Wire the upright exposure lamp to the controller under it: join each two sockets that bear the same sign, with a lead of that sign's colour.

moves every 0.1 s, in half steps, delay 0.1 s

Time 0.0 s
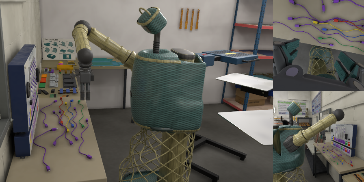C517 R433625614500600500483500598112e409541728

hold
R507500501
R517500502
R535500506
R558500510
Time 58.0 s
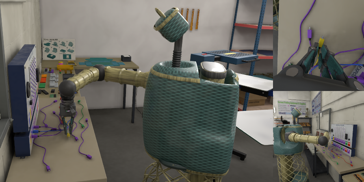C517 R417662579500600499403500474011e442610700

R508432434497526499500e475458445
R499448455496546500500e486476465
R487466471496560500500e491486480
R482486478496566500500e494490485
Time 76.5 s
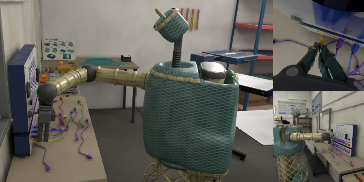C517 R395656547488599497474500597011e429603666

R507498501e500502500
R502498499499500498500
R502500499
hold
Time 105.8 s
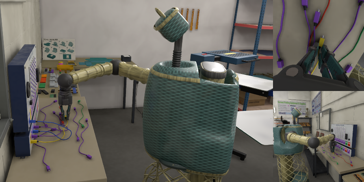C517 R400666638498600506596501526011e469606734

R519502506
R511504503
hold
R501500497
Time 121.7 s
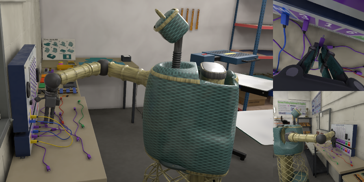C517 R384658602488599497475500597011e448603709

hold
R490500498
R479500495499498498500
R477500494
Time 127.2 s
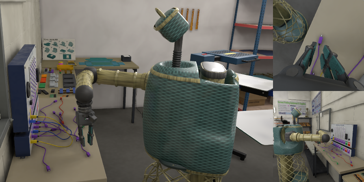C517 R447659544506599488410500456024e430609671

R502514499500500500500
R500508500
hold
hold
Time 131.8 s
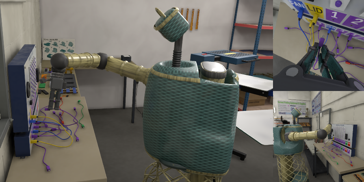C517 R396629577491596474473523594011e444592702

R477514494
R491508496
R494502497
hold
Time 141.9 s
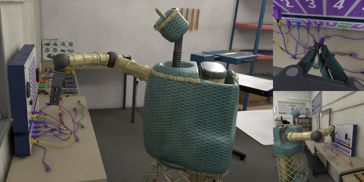C517 R391633608488597478486520597012e459592723

R470504477
R479504491498498501500
R487500498
R494500497
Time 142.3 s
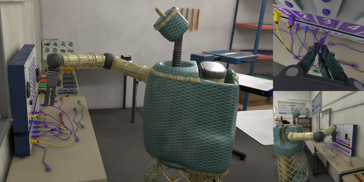C517 R385632603490596474475523594012e454593718

hold
hold
R500500500
hold
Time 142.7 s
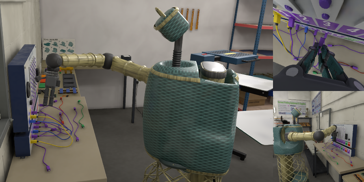C517 R384632602490596474475523594012e454593717

hold
hold
R490498498500496500500
R480498497502494499500
R478500496
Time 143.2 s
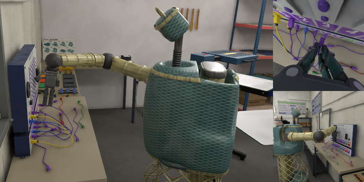C517 R382632602491596474473522594012e453593716

R479500495500498500500e492504489
R485498497e493506490
R489498497e493504490
R491498496
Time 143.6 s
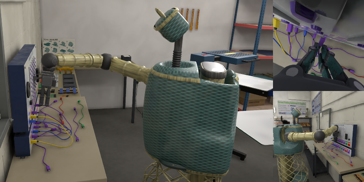C517 R379632601492596474472522593012e452593714

R491498496
R489496497
R486496496499500503500
R486496496
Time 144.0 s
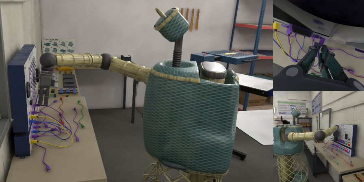C517 R377632601493596475472522594012e451593713

R486496494498502505500
hold
hold
hold
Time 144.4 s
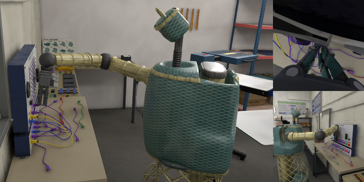C517 R377631601492596475473522594011e450593712

R497498499
R503500501
R504500500
hold
hold
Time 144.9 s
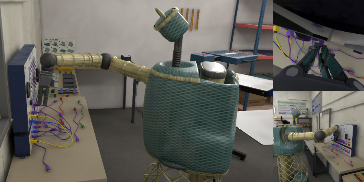C517 R377632601490596474473522594011e451592713

R502498499500500500500
hold
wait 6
R502500499500500500512
hold
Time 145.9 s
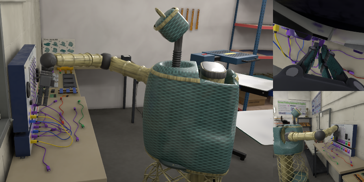C517 R377632601490596474473522594011e451592713

hold
hold
hold
R500498500
hold
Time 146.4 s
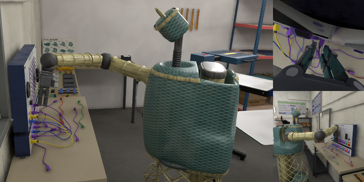C517 R377632601490596474473522594024e451592713

hold
hold
R511492503
R524482507500496500500
R542470516502490499500
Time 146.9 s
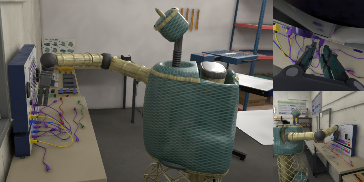C517 R378631601490596474473522594024e452592714

R549464524504480500500e519490524
R532472531510460502500e513494516
R509488534514442504500e505494504
R493500533516434505500e498496496
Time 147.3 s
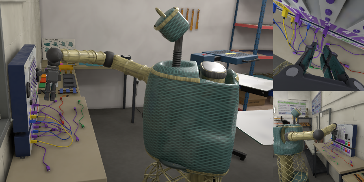C517 R386624607494597477453517586024e456589718

R490502532514434506500e494502492
R489500531514434509500e494504494
R487500532513434511500
R488502529513434511500e501502502
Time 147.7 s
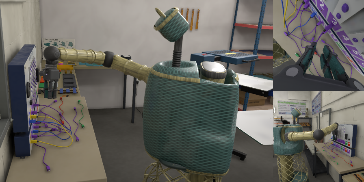C517 R384625613498599485420507560024e455590718

R487500527512434514500e503506505
R486502525508434516500e508506511
R485502526506436515500e514504518
R485504524504436516500e516512521
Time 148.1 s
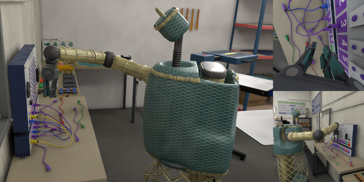C517 R381625620493599491401494509024e457591720

R486508521502436517500e517516523
R489524517500438516500e519528526
R489542517499444514500e519536526
R492576511498464510500e513550520
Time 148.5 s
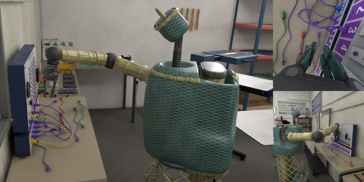C517 R378629625487598487409483464024e460596725

R496606505500484504500e508558514
R499618498501494502500e505560509
R501612493e505552504
R497590477e491540491
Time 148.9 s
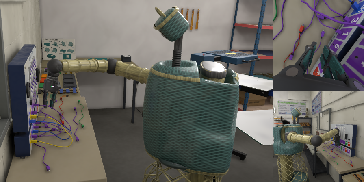C517 R377651625485598485415480452024e461608727

R492556464e482526478
R495528464
R495506473
R499504485
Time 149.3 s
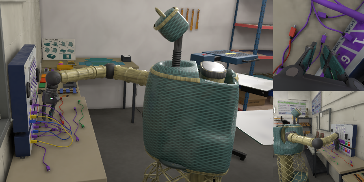C517 R376662619485598485414480452024e458612723

R498498492
hold
hold
hold
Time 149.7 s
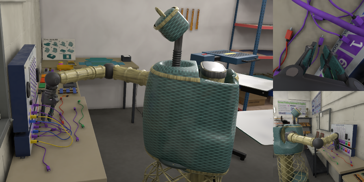C517 R376662618485598485414480452024e457611722

hold
R496506497500498500500
R495512496e496514497
R495520496500498500500
R496522497500498500500
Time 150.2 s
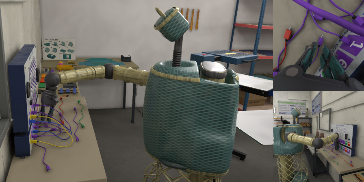C517 R375664617485598485415479452024e456614722

R498514496
R501512497
hold
hold
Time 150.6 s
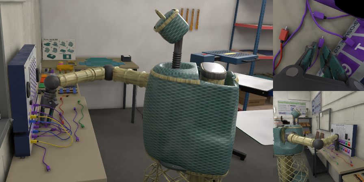C517 R375667617485598484415479451024e456614721

hold
hold
R499500498500500500476
hold
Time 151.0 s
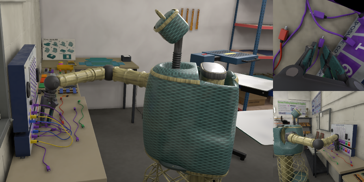C517 R374667617485598484415479451022e456614721

hold
R502500499
hold
hold
hold
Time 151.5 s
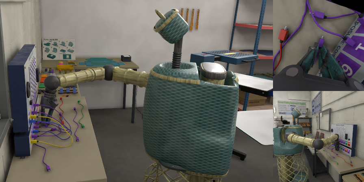C517 R375667617485598484415479451012e456614721

hold
R500488500
R500470500e500492500
R500442500e501482502
R502422499e496464497
R499402498
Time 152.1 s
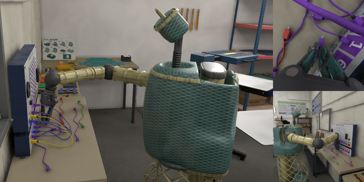C517 R374658617485598484415479451012e456610721

R500392500e498446496
R501386502e496452493
R500394509499508498500e500452496
R499418532500528496500e511456508
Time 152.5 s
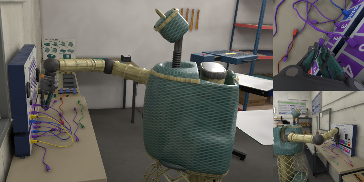C517 R375636617485598484415479452012e456598720

R501446556501550493500e523466522
R502480572501562493500e526482527
R503508573500566491500e528496531
R502530572498566492500e529508532
